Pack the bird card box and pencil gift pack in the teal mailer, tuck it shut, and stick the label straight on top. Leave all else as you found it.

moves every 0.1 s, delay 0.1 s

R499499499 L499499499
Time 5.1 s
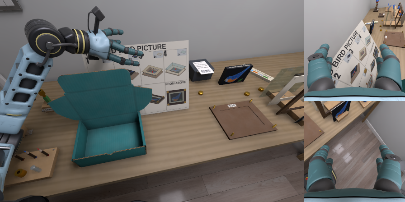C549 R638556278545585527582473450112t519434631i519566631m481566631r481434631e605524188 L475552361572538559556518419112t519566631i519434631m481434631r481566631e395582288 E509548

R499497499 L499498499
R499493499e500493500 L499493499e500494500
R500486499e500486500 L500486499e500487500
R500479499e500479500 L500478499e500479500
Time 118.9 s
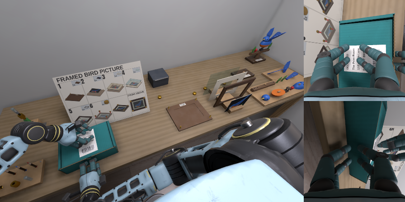C550 R432654294463550578479413545014t519485631i519515631m481515631r481485631e520614284 L424639320536584540542523412022t519519631i519481631m481481631r481513629e388579225 E466549

L514503472r500512504e492497480
L513503474r500513504
L511503478r500514504
Ri500501500m500501500 L508503485r500514504
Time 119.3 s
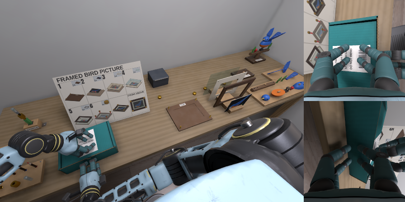C550 R432654294463550578479413545014t519485631i519515631m481515631r481485631e520614284 L427639313536584540541524412022t519519631i519481631m481481631r481515630e386578220 E466549

L505503491r500515504
L503503495r500516504
hold
Lr500517503
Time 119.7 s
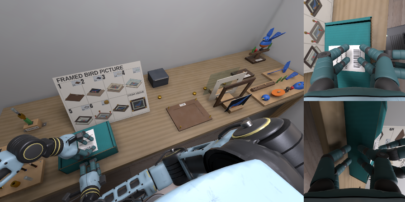C550 R432654294463550578479413545014t519485631i519515631m481515631r481485631e520614284 L429639310537584539541523412022t519519631i519481631m481481631r481517630e385578217 E466549

Lr500517503
hold
Lr500517503
Lr500517503
Rm500501501 Lr500518503
R502499499
R503499499 Lr500518503
Lr500518504
R502499499
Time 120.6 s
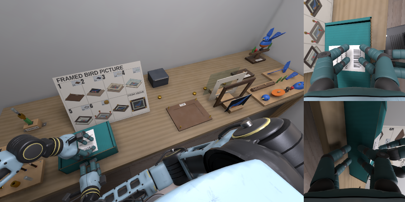C550 R432654294463550578479413545014t519485631i519515631m481515632r481485631e520614284 L429639310537584539541523412022t519519631i519481631m481481631r481518631e385578217 E466549

hold
Rm500499499
hold
R501500499 L502503498
R503500495e498499501 L502499499r500518503
R507499489 L500493502r500518503
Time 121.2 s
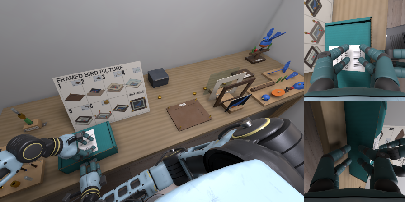C550 R432654294463550578478413545014t519485631i519515631m481515631r481485631e521614284 L429638310536584539541523412022t519519631i519481631m481481631r481519631e385577217 E466549

R515498484 L496483507
R525496484 L489473511r500510501
R537493493 L477467510r500493499
R545488504499501500500t500492500i500508500m500509500r500491500 L466466502t500510500i500490500m500490500r500496497
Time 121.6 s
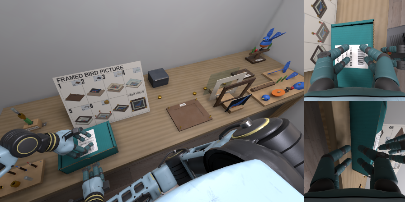C550 R440653289463550578478413545014t519485631i519515631m481515631r481485631e526616284 L425631312537584539541523412022t519519631i519481631m481481631r481533634e384575218 E466549

R545480517497501499500t500480500i500520500m500521500r500480500e538500526 L455467490t500522500i500478500m500478500r500508497
R538471527495501497500t500473500i500527500m500528500r500473500 L450469477t500523500i500477500m500477500r500514498
R525462534493500496500 L448471466
R515456538491500495500 L449472460
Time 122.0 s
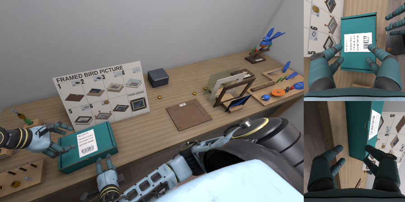C550 R451646294464554576477416549057t519462632i519536632m481536631r481464632e535616291 L411622308537584539542523412063t519541631i519461631m481462631r481540631e381571212 E466549

R511455536490501495500 L453475458
R512458532489501495500m500502500e506490522 L461478463
R516463525489501495500 L473485473m500499500
R520467519489500495500 L485491484
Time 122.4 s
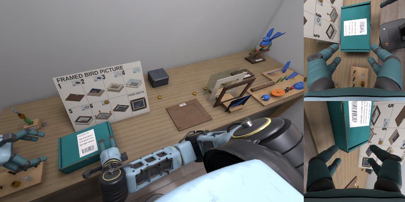C549 R455632306468565568472424559071t519456631i519543631m481544631r481457631e541613300 L396614295537584539542523412071t519544631i519457631m481457631r481543631e380565198 E466549

R525473513489500495500 L494496492
R529479506489500494500
R532484500489500494500
R532489496490501495500 L501499499
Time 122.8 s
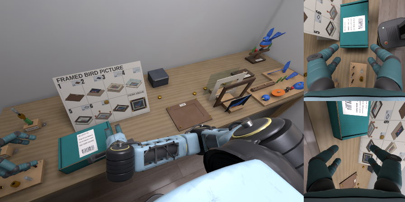C550 R465623310472577557467436570071t519456631i519544631m481544631r481457631e545611304 L393612292537584539541523412071t519544631i519456631m481456631r481543631e380564194 E466549

R527492495492501496500
R520495496494501497500 L501499500
hold
hold
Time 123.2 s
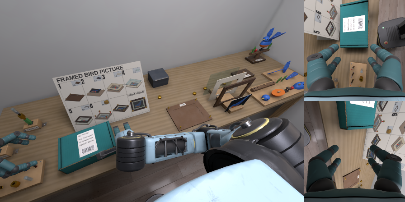C550 R472621309475582551465443574071t519456631i519544631m481544631r481457631e549611304 L393612292537584539541523412071t519544631i519456631m481456631r481543631e379564195 E466549

hold
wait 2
R502500500
hold
hold
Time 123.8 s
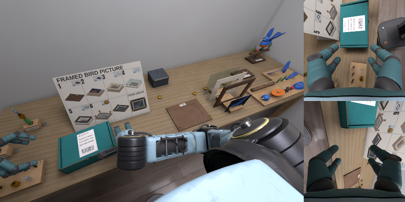C550 R472621308476583551465444575071t519456631i519544631m481544631r481457631e549611304 L393612292537584539541523412071t519544631i519456631m481456631r481543631e379564195 E466549

hold
hold
hold
hold
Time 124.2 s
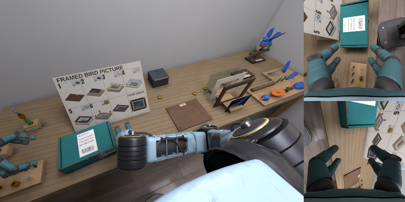C550 R472621309476583551465444575071t519456631i519544631m481544631r481457631e549611304 L393612292537584539541523412071t519544631i519456631m481456631r481543631e379564195 E466549

hold
hold
hold
hold
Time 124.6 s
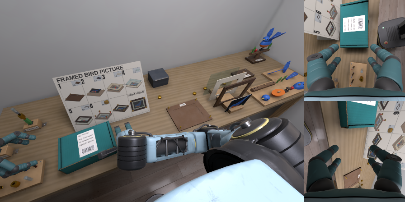C550 R472621309476583551465444575071t519456631i519544631m481544631r481457631e549611304 L393612292537584539541523412071t519544631i519456631m481456631r481543631e379564195 E466549

done
